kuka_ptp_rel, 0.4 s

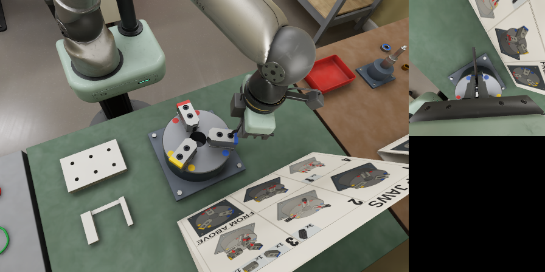R joints -20 25 7 85 -4 72 -34, 529 226 152, -2 -3 -100, 88 -47 0, 5. Torso joints 429. Base. Camera 692 3 618, -36 27 -89, 45 89 9

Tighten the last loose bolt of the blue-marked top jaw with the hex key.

PTP_REL {A1 -3.18, A2 1.05, A3 -6.83, A4 -1.73, A5 4.06, A6 1.29, A7 32.18}
GRIP(0.0)
